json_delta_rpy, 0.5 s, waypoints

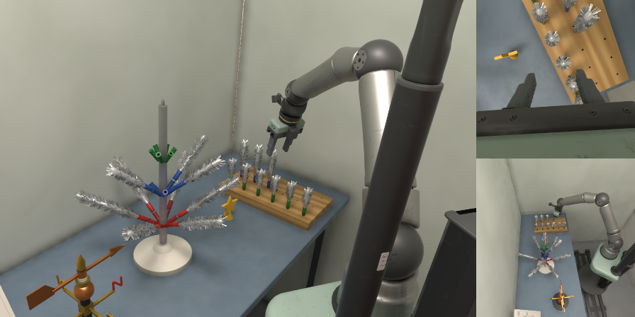R 653 -51 219, 26 5 -96, 26 -97 2, 58. Base. Camera -441 520 787, 83 -33 -45, -33 -94 8

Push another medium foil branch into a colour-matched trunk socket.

{"arm": {"position": {"x": 101.5, "y": -39.6, "z": -69.3}, "rotation": {"roll": 0.6, "pitch": 0.4, "yaw": -8.9}}}
